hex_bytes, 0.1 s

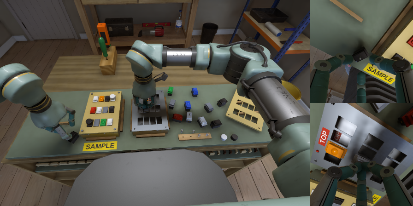R -39 497 376, -1 100 1, 5 1 -100, 0, tips 0 -7 146, 7 3 146, -5 4 146. L -324 488 255, 0 100 1, 40 -1 92, 38, tips 0 27 147, 23 -13 146, -23 -14 147. Base. Head -4 52. Camera 583, 0 79 61, 100 0 0

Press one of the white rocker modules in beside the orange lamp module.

7FF7FB7A3800800800FFF8007D680C8228148087DA816808805807804800800800BAB800800800800800800800800800800800800800800
